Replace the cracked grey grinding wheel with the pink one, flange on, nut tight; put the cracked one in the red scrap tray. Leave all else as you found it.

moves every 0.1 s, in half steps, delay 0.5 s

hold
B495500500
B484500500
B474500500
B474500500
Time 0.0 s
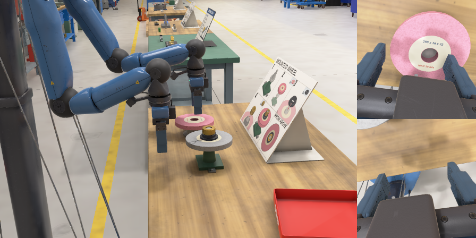C519 R479631556500600500505500400094e405597571 L510631643500600500505500400094e434585666

B484500500
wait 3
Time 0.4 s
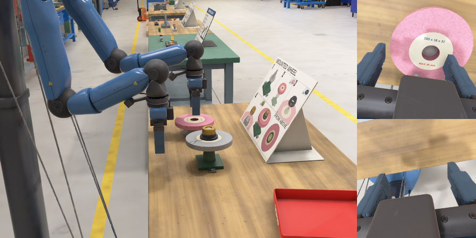C519 R476632556499600500505500400094e402597571 L507632643499600500505500400094e431585666

hold
hold
hold
hold
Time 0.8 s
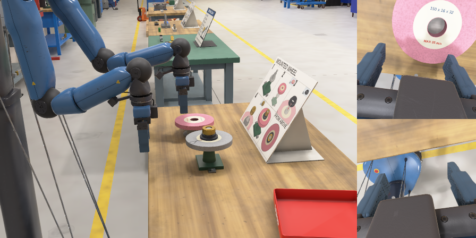C519 R467630556501600500505500400094e394597570 L498630643501600500505500400094e424585666

hold
hold
R520496504500504498500 L505490505498502496500
R531484508501510494500 L499472512499502490500
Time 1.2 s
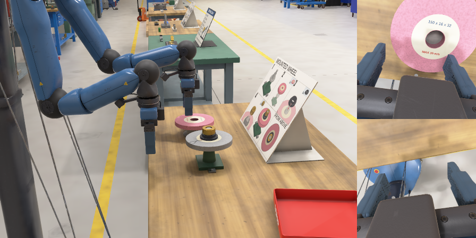C519 R469631556500600500505500400094e395597570 L500631643500600500505500400094e424585666

R545472513501518490500 L492450519498504484500
R560464517502524486500 L489432525497506477500
R576460521499530488500 L490420531495508473500
R588464525501534490500 L494416534495508471500
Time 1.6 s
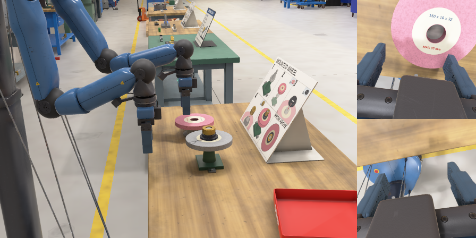C519 R470630556501600500504500400094e395597570 L500630643501600500505499400094e423585666

R595472527502534496500 L496422532497506473500
R596480525502532502500 L497432526497506477500
R586486522503530508500 L498448520498506484500
R570492520503526510500 L497466512499504488500
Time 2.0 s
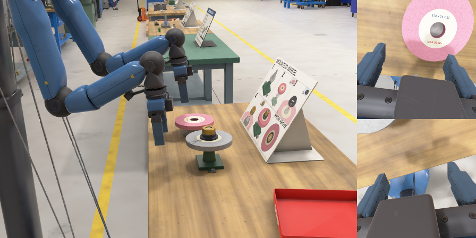C519 R481624559508600500490501401094e402596570 L498618647515599497501497400094e419588669

R550496516503518508500 L495484505
R531498510504512504500
R514500504502506502500 L500498500
hold
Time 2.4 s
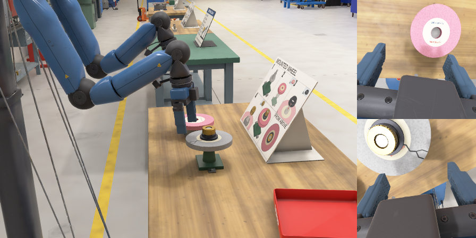C519 R504619565507600499462502408094e425589570 L497601654535594492494494400094e412591672

R500500500
hold
hold
hold
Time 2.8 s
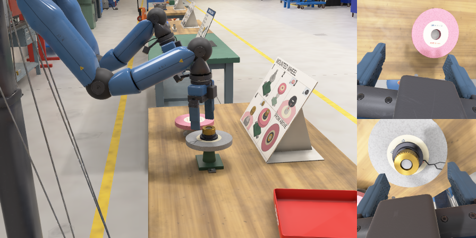C519 R512618568502600500453501412094e434584570 L497599655537593492493494400094e412592673

R498498500 L498500500
hold
R498500500 L498498500
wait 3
R509504505500500502464
R519512508
R521520509500500504500
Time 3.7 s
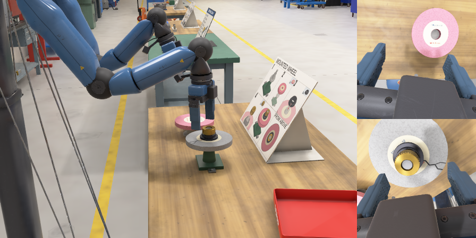C519 R512618568502600500453501412094e434583570 L496599655537593492494494400094e412592673

R515528506
R508528503
R502522500
R500512500
hold
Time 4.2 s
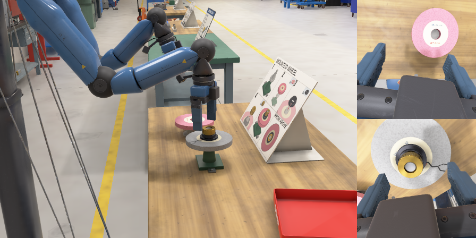C519 R514620569501600500453500412094e436582571 L496598655537593492494494400094e412592673

hold
R500500500500500500460
R500500500500500500460
R500500500500500500460
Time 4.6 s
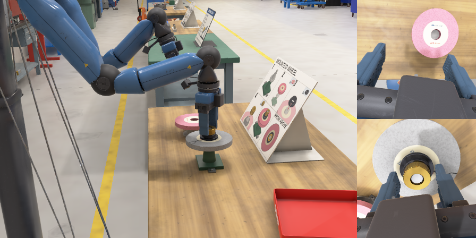C519 R516626569499600500453499412058e438581571 L497599655537593492494494400094e412592673

hold
hold
hold
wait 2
R500498500500500500460
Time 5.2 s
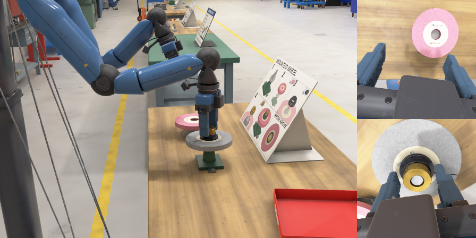C519 R516626569500600500453500412058e438581571 L496599655537593492494494400094e412592673

R500498500500500500490
R500498500500500500490
R500498500500500500490
hold
hold
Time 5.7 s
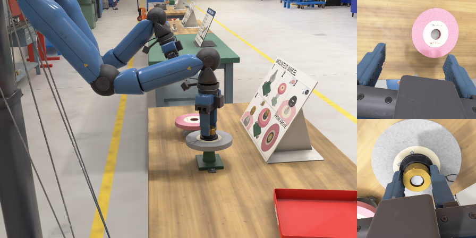C519 R516626569500600500453500412041e438581571 L496599655537593492494494400094e412592673

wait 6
R502496500500458500500
R502496500500416500500
R502496500502400500500
R502496500502398500500
R502496502502400500500
R502496502502402500500
R502496502502400500500
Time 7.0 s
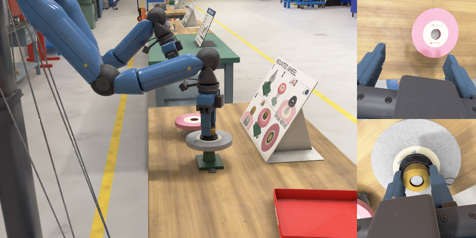C519 R516626569500600500481499402040e438581571 L496599655537593492494494400094e412592673

R500496502502400500500
R500496502502402500500
R500496502502402502500
R500496502502402502500
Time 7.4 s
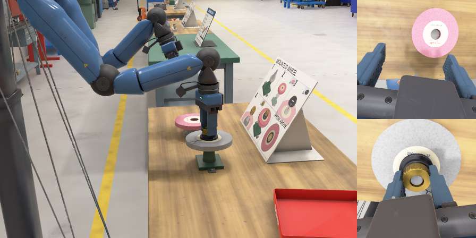C519 R516626569500600499554500416040e438581571 L496598655537593492494494400094e412592673

R500496502502402502500
R500496504502400502500
R500496504502402502500
R500496504500402502500
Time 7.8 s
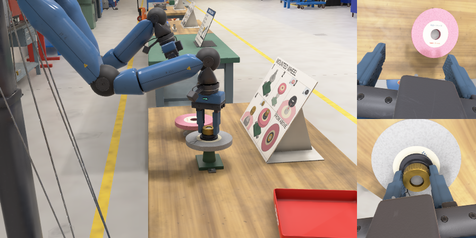C519 R516626569500600499594500467040e437581571 L497599655537593492494494400094e412592673

R498496502500402502500
R498496502500402502500
R498496502500408502510
R498496502500444502509
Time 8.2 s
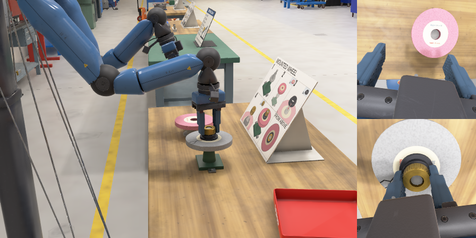C519 R517626569500600500587500549040e438581571 L497599655537593492494494400094e412592673

R498496502500480502500
hold
R498500502500508500500
R498502500500548500500
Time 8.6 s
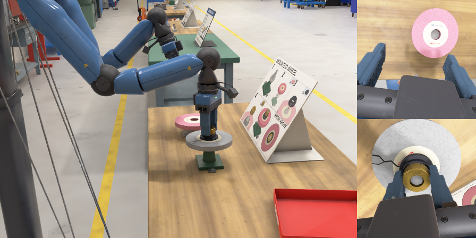C519 R517626569500600500532500595040e438581571 L497599655537593492494494400094e412592673

R500500500500588500500
R500500498500604500500
R500500500500608500500
R498500500500608500500
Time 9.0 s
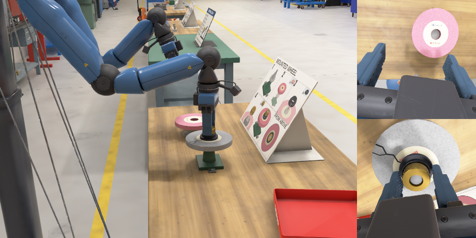C519 R516626569500600500524500597049e438581571 L496598655537593492494494400094e412592673

R498498500500608500500
R500498500500610502500
R500498500500610502500
R500500500498608500500
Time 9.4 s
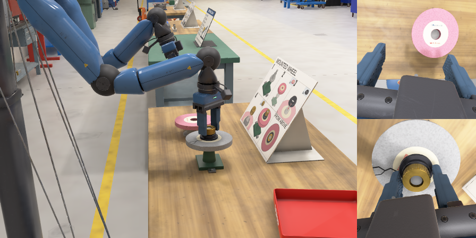C519 R516626569500600500584500554049e438581571 L496599655537593492494494400094e412592673

R500500500498608500500
R500500500500608500500
R498498500500608500500
R498500500500608500500
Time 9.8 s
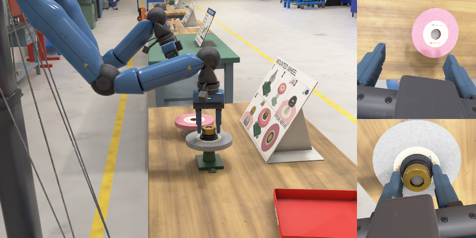C519 R516626569499600500596501473049e438581571 L496599655537593492494494400094e412592673

R500500500500610500500
R500500500500608500500
R500498500500608500500
R500498500500608500500
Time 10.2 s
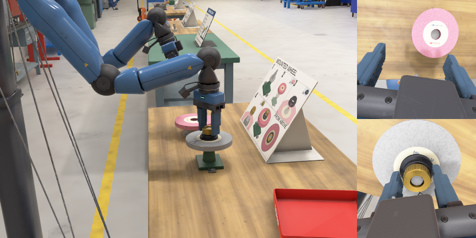C519 R516626569499600500545500411049e438581571 L496599655537593492494494400094e412592673

R500498500498608500500
R498500500498608500500
R498500502500610500500
R500500500500610500500
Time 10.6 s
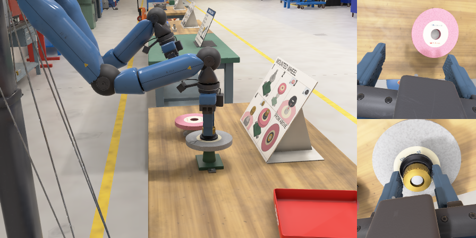C519 R516626569499600500464500407049e438581571 L496599655537593492494494400094e412592673

R500498500500608500500
R500498500500608500500
R500500500500608500500
R500500500498608500500
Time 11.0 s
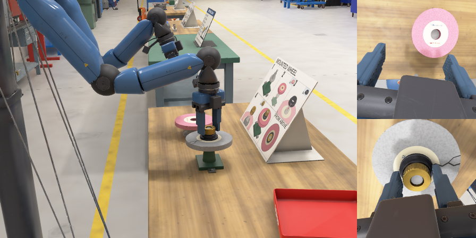C519 R516626569499600500407499464049e438581571 L496599655537593492494494400094e412592673

R498500500498608500500
R498500500500608500500
R500500500500602500500
R500498500498562500500
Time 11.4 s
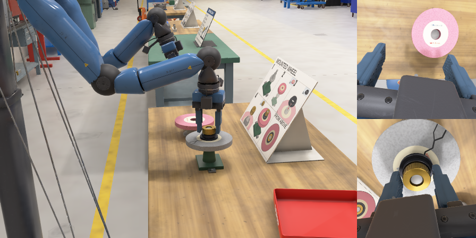C519 R516626569499600500411499545049e438581571 L496599655537593492494494400094e412592673

hold
R500500500500502500500
R500500500500500500460
R500498500500500498460
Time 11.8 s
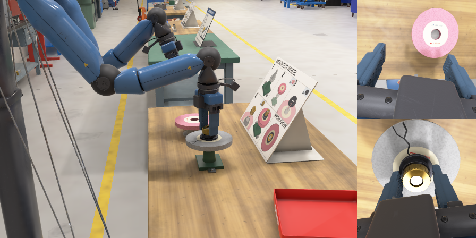C519 R516626569499600500463499593049e438581571 L496599655537593492494494400094e412592673

R500498500500500498460
R498500500500500500460
R498500502500500500490
R498500502500500500490
R498500502500500502490
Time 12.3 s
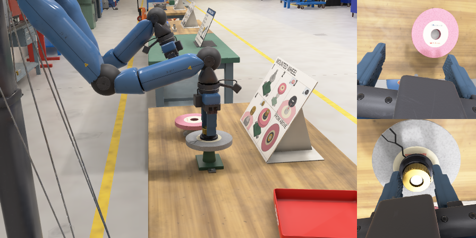C519 R516626569499600500480500598049e438581571 L496599655537593492494494400094e412592673

hold
hold
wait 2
R498500502500454500500
R498500502502406500500
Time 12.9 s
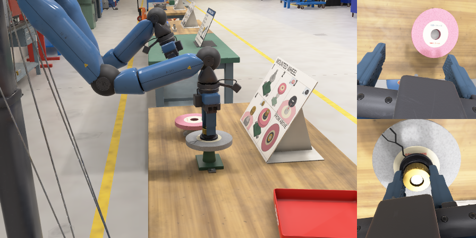C519 R516626569500600500480500598040e438581571 L496599655537593492494494400094e412592673

R498500502502392500500
R498500502500392500500
R498500502502390502500
R500500500502390502500
R500500500500392502500
R500500500500392502500
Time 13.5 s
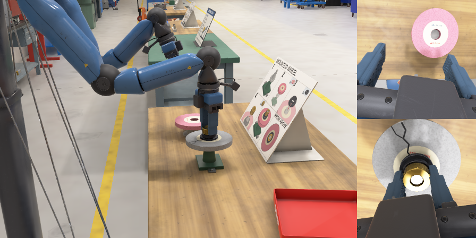C519 R516626569500600500439500579040e438581571 L496599655537593492494494400094e412592673

R500500500502390502500
R500500500502390502500
R500500500500392502500
R500500500500392500500
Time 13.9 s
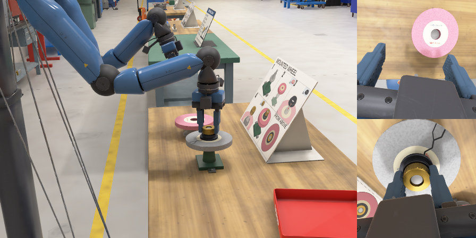C519 R516626569500600500400500509040e438581571 L496598655537593492494494400094e412592673

R500500500500392500500
R500500500500392500500
R500500502500390500500
R500500502500390500500
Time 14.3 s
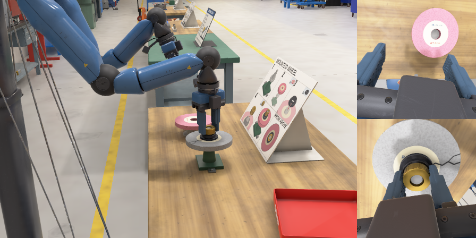C519 R516626569500600500427500432040e438581571 L496598655537593492494494400094e412592673

R500500502500392500500
R500500502500392500500
R500500502500390500500
R500500502500390500500
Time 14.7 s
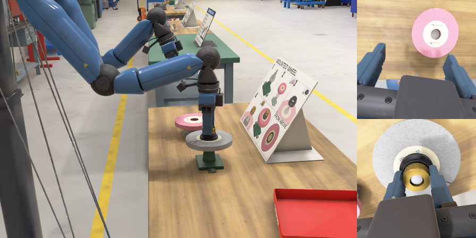C519 R516626569500600500501500400040e438581571 L496599655537593492494494400094e412592673

R500500502500392500500
R500500502500392500500
R500500502500392500500
R500500502500390500500
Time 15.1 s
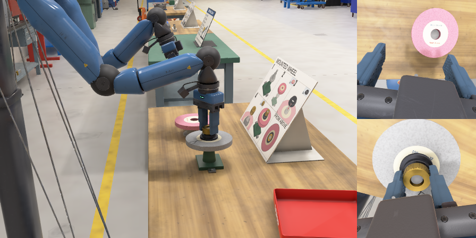C519 R516625569500600500575500434040e438581571 L496599655537593492494494400094e412592673

R500500502500390502500
R500500502500392502500
R500500502500392500500
R498500502500398502510
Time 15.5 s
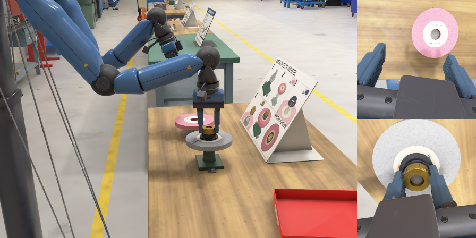C519 R516625569500600500599500511040e438581571 L496599655537593492494494400094e412592673

R498500502500436502509
hold
R498500502500498500500
hold
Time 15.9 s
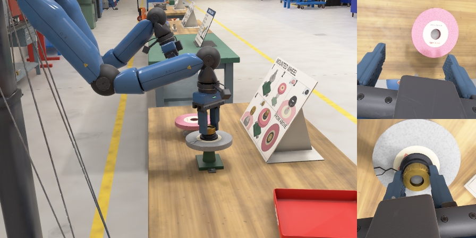C519 R516625569500600500559500581040e438581571 L496598655537593492494494400094e412592673

hold
R500498500500508500500
R500500498500546500500
R500500498500588500500
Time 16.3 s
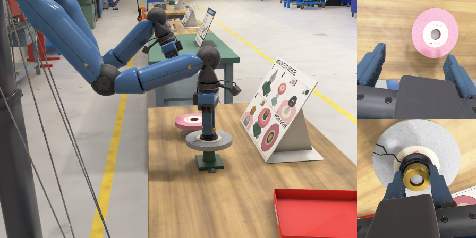C519 R516625569500600500524500597046e438581571 L496599655537593492494494400094e412592673

R500498500500606500500
R500498500500608500500
R500500500500608500500
R500500500498608500500
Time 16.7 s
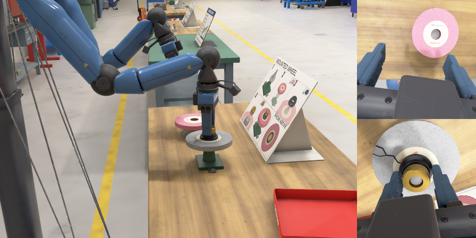C519 R516625569500600500531500595049e438581571 L496599655537593492494494400094e412592673

R500500500498608500500
R500500500500610500500
R498500500500608500500
R500498500500608500500
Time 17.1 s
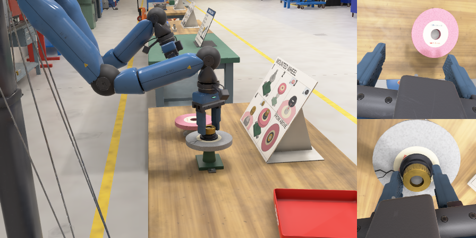C519 R516625569500600500584500554049e438581571 L496599655537593492494494400094e412592673

R500498502500610500500
R500498500500608500500
R498500500500608500500
R498500500500608500500
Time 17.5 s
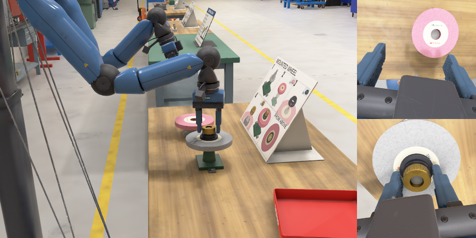C519 R516626569500600500593500463049e438581571 L496599655537593492494494400094e412592673

R500500500500608500500
R500500500500608500500
R500498500500608500500
R500498500500608500500
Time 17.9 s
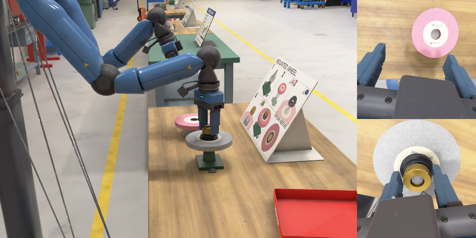C519 R516625569500600500545500411049e438581571 L496599655537593492494494400094e412592673

R500500500500610500500
R498500500500610500500
R498500500500608500500
R500500500498608500500
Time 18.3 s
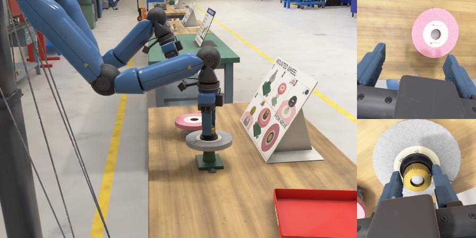C519 R516625569500600500464500407049e438581571 L496599655537593492494494400094e412592673

R500500500498608500500
R500498500500608500500
R500498500500608500500
R500498500500608500500
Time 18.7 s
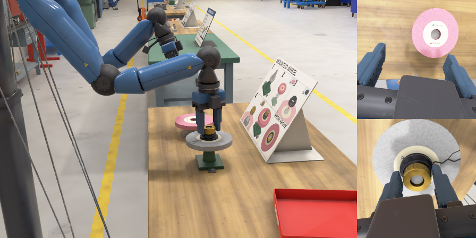C519 R516625569500600500403500474049e438581571 L496599655537593492494494400094e412592673

R498500500500608500500
R498500500498602500500
R500500500498564500500
hold
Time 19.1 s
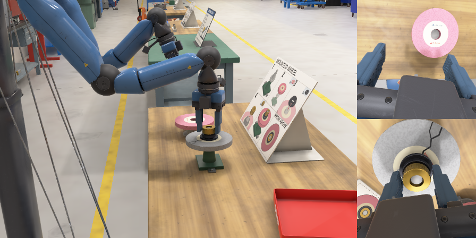C519 R516625569499600500416499554049e438581571 L496599655537593492494494400094e412592673

hold
R500498500500500500460
R500498500500500500460
R498500500500500500460
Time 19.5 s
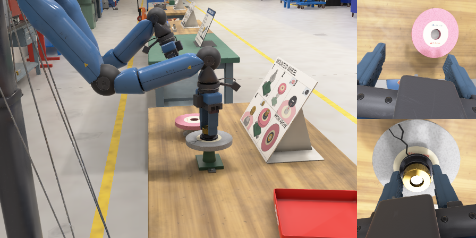C519 R516625569499600500477500597049e438581571 L496599655537593492494494400094e412592673

hold
R500500502500498500460
R500500502500498500490
R500500502500500500490
R500500502500500500490
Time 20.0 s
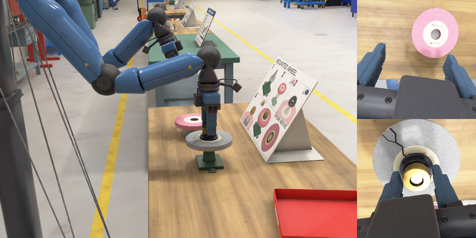C519 R516625569499600500481500598043e438581571 L496599655537593492494494400094e412592673

hold
hold
hold
hold
hold
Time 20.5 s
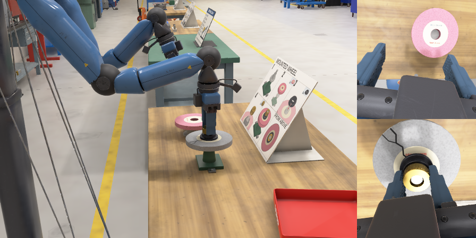C519 R516625569499600500480500598039e438581571 L496599655537593492494494400094e412592673

R500500502502454500500
R500500502502408500500
R500498502502392500500
R500498502502392500500
R500498502502392500500
R500498502502390500500
R500498502502392500500
R500498502502392502500
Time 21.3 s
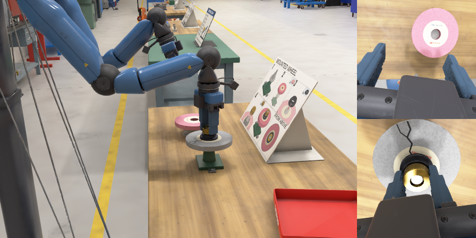C519 R516625569500600499431500573039e438581571 L496599655537593492494494400094e412592673

R500498502500390502500
R500500502500390500500
R500500502500392502500
R500500502500392502500
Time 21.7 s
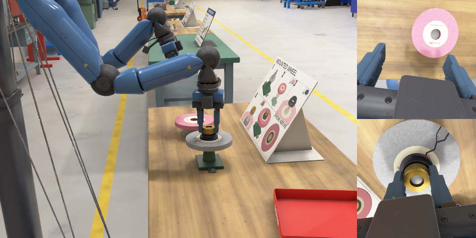C519 R516625569500600500400500498039e438581571 L496599655537593492494494400094e412592673

R500500502500392500500
R500500502500392500500
R500500502500390502500
R500500502500390502500
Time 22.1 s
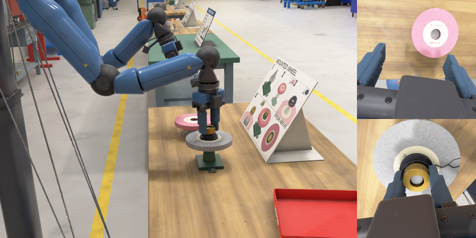C519 R516625569500600500434500425039e438581571 L496598655537593492494494400094e412592673

R500500502502392500500
R500500502502392500500
R500500502502392500500
R500500502502392500500
